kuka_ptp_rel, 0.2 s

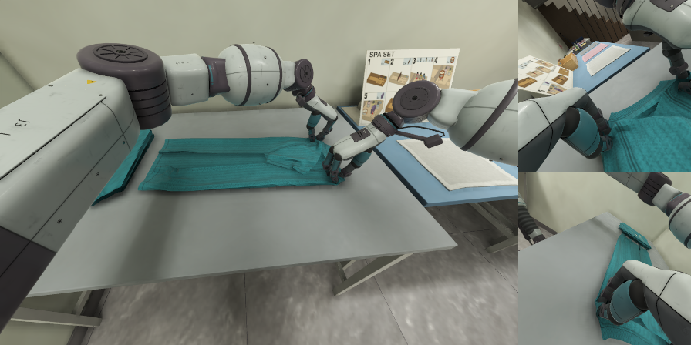R joints 130 65 -99 109 121 -62 -59, 643 -233 824, 0 0 -100, -8 100 0, 0, tips 21 50 153, 30 69 155, 6 66 155. L joints 130 8 -102 63 123 -51 -41, 852 -208 824, 0 -1 -100, -8 100 -1, 2, tips 21 -42 153, 30 -62 155, 6 -65 154. Torso joints 274. Base. Head 2 46. Camera 259 3 1224, 70 3 -72, 4 -100 0

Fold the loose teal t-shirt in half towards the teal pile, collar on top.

L: GRIP(0.0)
L: SET_thumb({thumb_x 0.1, thumb_y -2.4, thumb_z -0.6})
L: SET_index({index_x -0.1, index_y 1.8, index_z -0.6})
